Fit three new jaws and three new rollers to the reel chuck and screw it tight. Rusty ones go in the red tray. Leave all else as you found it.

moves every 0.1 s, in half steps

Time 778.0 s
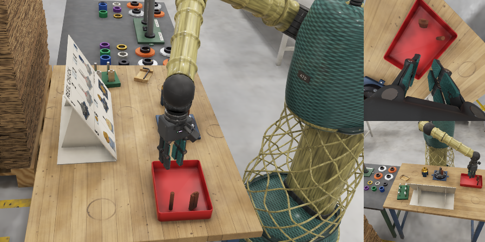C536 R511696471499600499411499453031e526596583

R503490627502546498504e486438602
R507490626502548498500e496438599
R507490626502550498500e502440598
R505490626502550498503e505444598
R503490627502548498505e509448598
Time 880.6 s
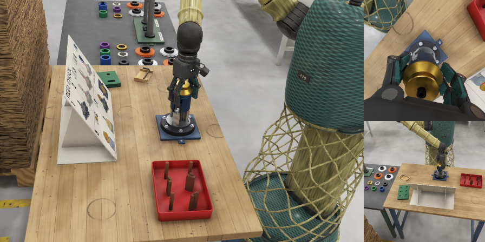C536 R520693548501600500425501434072e526574651

R502504500500500502500e496508496
Re498502496
hold
R504488500
hold
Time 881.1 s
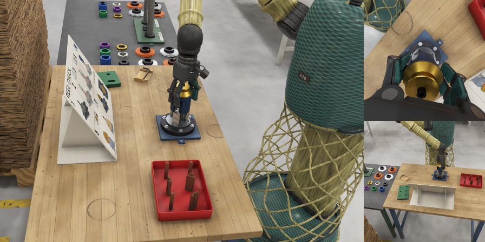C536 R520695548500600500425500434072e525575650

hold
hold
R500502500500502500500
R500514500500506500500
R500520498
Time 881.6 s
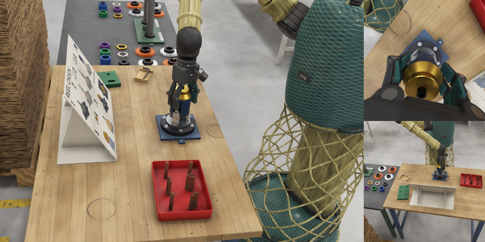C536 R520699548501600500423500436072e524576649

R502514498
R502506500
R502498502
R502494502
hold
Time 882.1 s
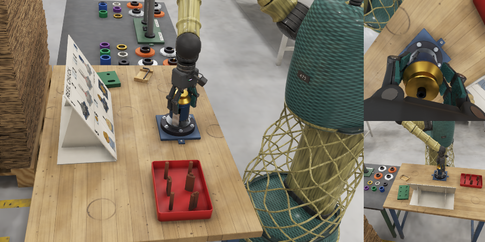C536 R520702548501600500423500436072e523577647

R502488500502500502500
R502488500
hold
R502490500
R502492500
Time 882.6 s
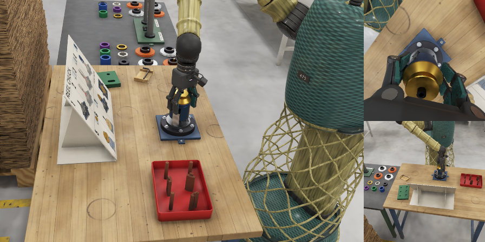C536 R520702548500600500423500436072e523577647

R502492500
R502492500
R502492498
R502492498
R504492498
